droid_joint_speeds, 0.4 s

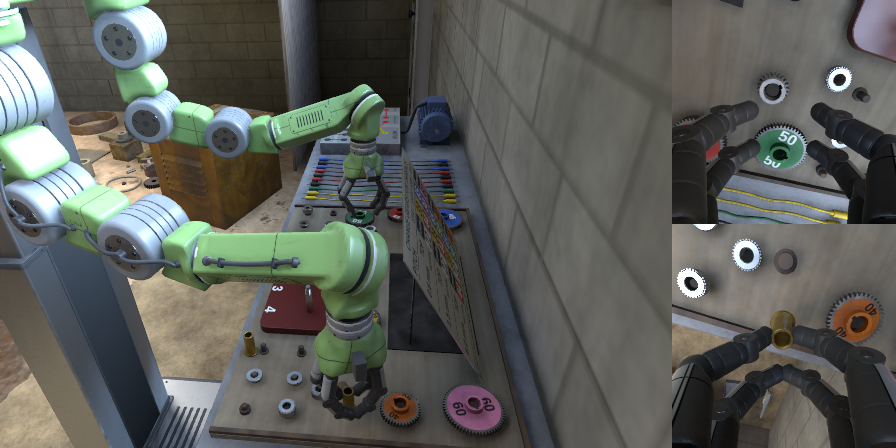R joints 15 13 56 33 134 129 98, 578 -334 86, 0 0 -100, 94 34 0, 12, tips 18 -15 146, 18 13 146, -18 4 146, -18 -6 146. L joints 3 3 61 43 129 137 141, 560 221 88, 0 0 -100, -97 -26 0, 41, tips 18 29 146, 18 -28 147, -18 -28 147, -18 28 147. Torso joints 759. Base. Camera 625 -765 656, -11 84 -53, 99 11 -4

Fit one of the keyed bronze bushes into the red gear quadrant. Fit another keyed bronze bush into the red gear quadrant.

[-0.30, -0.51, 0.55, 0.10, -0.16, 0.24, -0.58, 1.00, 0.000, 0.000, 0.000, 0.000, 0.000, 0.000, 0.000, 0.000, 0.000, 0.000, 0.000, 0.000, 0.00, 0.02, -0.11, 0.09, -0.01, 0.02, -0.01, 0.67, 0.000, 0.000, 0.000, 0.000, 0.000, 0.000, 0.000, 0.000, 0.000, 0.000, 0.000, 0.000, 0.011, 0.000, 0.000, 0.000]
